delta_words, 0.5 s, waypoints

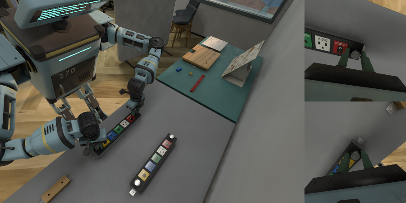R -198 733 340, 0 100 1, -97 0 -26, 34. L -26 732 576, 0 100 0, 56 0 83, 34. Base. Camera 805, 8 74 67, 99 -10 0

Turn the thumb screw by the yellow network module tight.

R right 0 ccw 66 tipright 1 L right 0 ccw 68 B500500500
